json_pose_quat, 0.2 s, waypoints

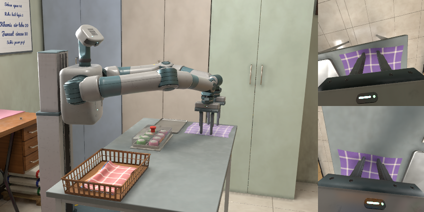R 715 40 13, 0 1 -100, -96 27 0, 44. L 772 238 13, 0 -1 -100, 96 -28 0, 44. Base. Camera 541 -1893 569, -5 98 -21, 100 5 2
{"right": {"position": [0.715, 0.040, 0.013], "rotation": [0.006, -0.602, 0.798, 0.004], "gripper": 0.044}, "left": {"position": [0.772, 0.238, 0.013], "rotation": [0.005, 0.800, 0.600, -0.006], "gripper": 0.044}, "base": [0.000, 0.000, 0.000]}

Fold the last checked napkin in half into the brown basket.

{"right": {"position": [0.714, 0.039, 0.011], "rotation": [0.010, -0.602, 0.798, 0.006], "gripper": 0.040}, "left": {"position": [0.773, 0.238, 0.012], "rotation": [0.005, 0.800, 0.600, -0.007], "gripper": 0.040}, "base": [0.000, 0.000, 0.001]}
